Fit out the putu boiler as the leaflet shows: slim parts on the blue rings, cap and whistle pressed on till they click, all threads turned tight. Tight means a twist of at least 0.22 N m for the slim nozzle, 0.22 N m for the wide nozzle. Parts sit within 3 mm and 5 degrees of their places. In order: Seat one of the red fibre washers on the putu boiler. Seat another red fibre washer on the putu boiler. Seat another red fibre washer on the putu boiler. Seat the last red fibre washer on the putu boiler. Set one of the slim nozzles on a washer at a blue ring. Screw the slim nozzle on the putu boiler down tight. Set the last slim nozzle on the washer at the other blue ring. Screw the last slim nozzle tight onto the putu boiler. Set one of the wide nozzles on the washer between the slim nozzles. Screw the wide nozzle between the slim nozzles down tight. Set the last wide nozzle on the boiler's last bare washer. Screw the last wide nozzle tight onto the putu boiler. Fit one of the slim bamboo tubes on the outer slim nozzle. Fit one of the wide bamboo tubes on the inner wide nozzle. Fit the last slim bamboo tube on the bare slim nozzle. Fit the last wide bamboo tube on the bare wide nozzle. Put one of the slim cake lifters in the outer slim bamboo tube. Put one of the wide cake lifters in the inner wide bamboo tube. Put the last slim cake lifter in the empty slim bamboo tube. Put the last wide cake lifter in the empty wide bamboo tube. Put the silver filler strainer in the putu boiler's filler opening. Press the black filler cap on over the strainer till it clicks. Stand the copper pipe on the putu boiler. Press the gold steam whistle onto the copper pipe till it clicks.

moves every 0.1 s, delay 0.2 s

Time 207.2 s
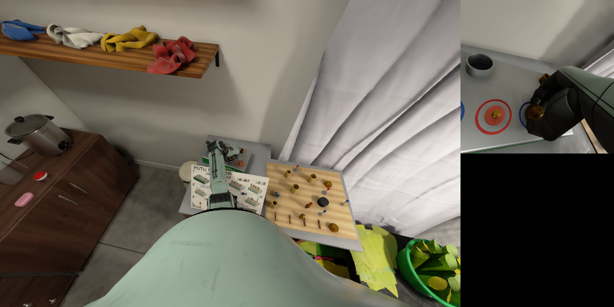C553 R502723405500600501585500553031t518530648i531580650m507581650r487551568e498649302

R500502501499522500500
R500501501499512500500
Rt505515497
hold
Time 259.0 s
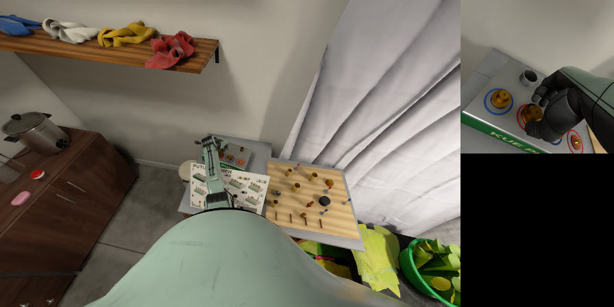C553 R483714412501600500538500592042t519526649i530587650m508588650r487548577e496650299

R502501500500473501500
R502501500500473501500
R502501500500473501500
R502501501500473501500
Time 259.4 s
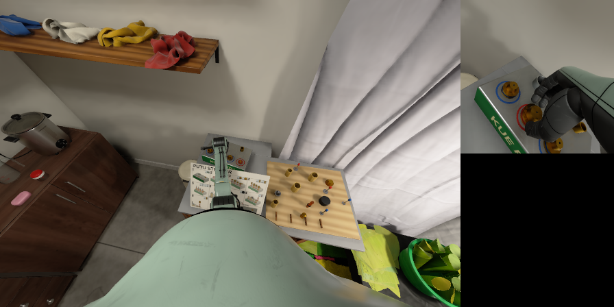C553 R483714412500600500492500600041t519526649i531586650m508586650r487549580e503652297

R502501501500473501500
R502501500500472501500
R502502500499472501500
R502501501499472500500
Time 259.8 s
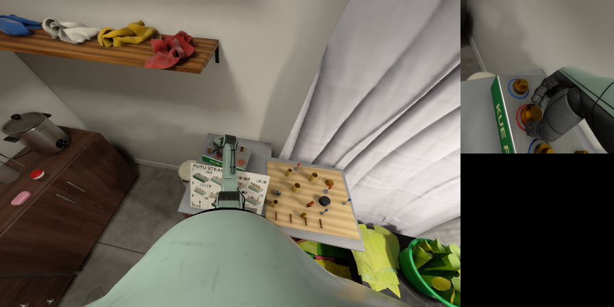C554 R484714412500600500452500588041t519526649i531586650m508586650r487549580e507649302

R502501501500470500500
R502501501500474501500
R501500501499486501500
hold
